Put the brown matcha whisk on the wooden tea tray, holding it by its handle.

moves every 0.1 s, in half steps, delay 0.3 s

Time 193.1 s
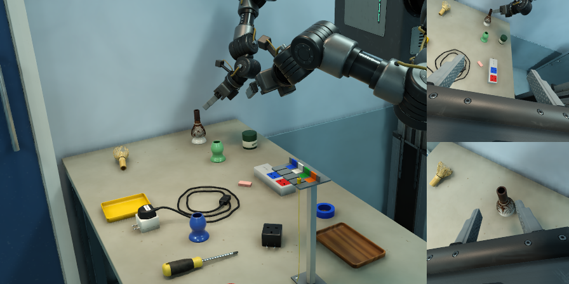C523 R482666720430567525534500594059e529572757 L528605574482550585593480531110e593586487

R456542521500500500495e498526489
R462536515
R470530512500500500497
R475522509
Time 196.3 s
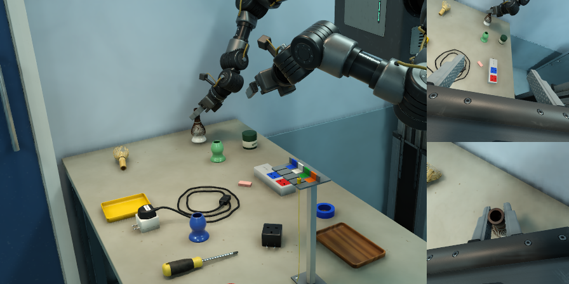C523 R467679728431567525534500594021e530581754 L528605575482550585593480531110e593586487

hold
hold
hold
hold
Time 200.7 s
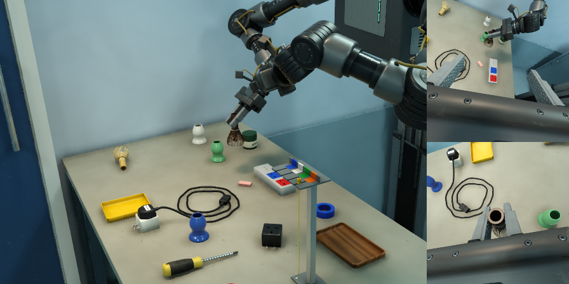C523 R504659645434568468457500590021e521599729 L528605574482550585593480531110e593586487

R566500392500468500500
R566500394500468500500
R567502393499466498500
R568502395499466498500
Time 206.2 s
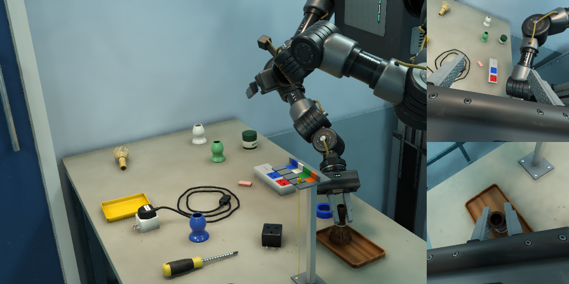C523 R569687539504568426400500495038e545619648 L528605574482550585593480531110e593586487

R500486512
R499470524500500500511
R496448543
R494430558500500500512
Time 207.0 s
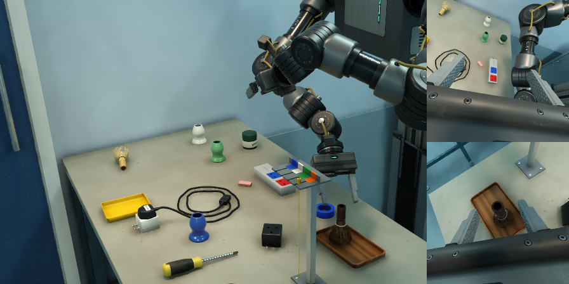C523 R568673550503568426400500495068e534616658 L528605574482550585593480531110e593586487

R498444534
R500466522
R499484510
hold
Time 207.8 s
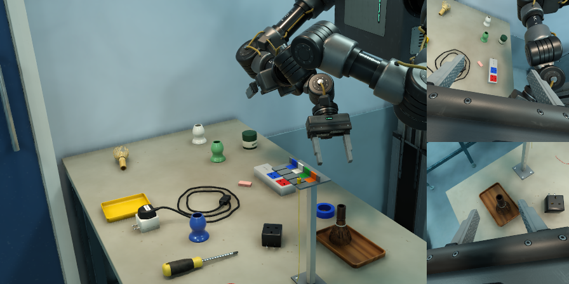C523 R568655562504568426400500495068e525610665 L528605574482550585593480531110e593586487

hold
hold
hold
hold
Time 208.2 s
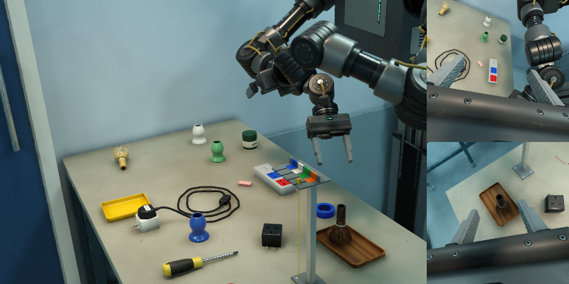C523 R568655562504568426400500495068e525610665 L528605574482550585593480531110e593586487

hold
hold
hold
hold
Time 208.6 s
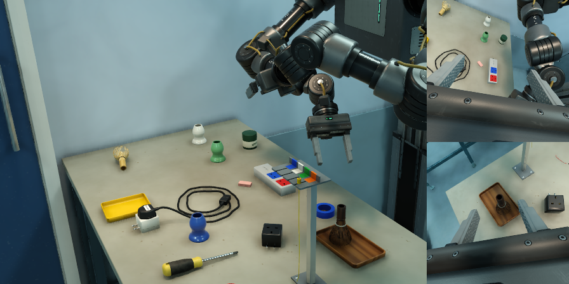C523 R568655562504568426400500495068e525610665 L528605574482550585593480531110e593586487

done
